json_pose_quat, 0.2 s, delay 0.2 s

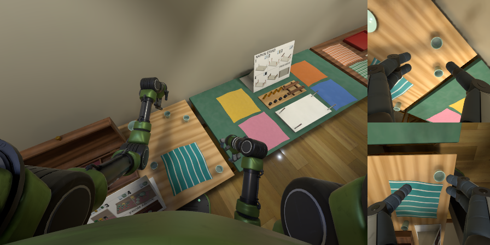R 364 -218 196, 0 0 -100, -82 -57 0, 63, tips 0 -41 145, 12 39 147, -12 39 147. L 667 166 208, -1 0 -100, 92 -39 -1, 63, tips 0 41 145, 12 -40 146, -12 -39 146. Base. Head 3 60. Camera 99 3 964, 49 3 -87, 5 -100 0
{"right": {"position": [0.364, -0.218, 0.196], "rotation": [0.001, 0.885, -0.466, 0.001], "gripper": 0.063, "thumb": [0.000, -0.041, 0.145], "index": [0.012, 0.039, 0.147], "middle": [-0.012, 0.039, 0.147]}, "left": {"position": [0.667, 0.166, 0.208], "rotation": [0.003, -0.835, -0.551, 0.003], "gripper": 0.063, "thumb": [0.000, 0.041, 0.145], "index": [0.012, -0.040, 0.146], "middle": [-0.012, -0.039, 0.146]}, "base": [0.000, 0.000, 0.000], "head": [0.051, 1.051]}

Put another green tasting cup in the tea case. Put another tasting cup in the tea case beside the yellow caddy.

{"right": {"position": [0.308, -0.212, 0.130], "rotation": [0.001, 0.869, -0.494, 0.001], "gripper": 0.064}, "left": {"position": [0.694, 0.153, 0.124], "rotation": [0.001, -0.829, -0.560, -0.002], "thumb": [0.000, 0.040, 0.145]}, "head": [0.052, 1.050]}
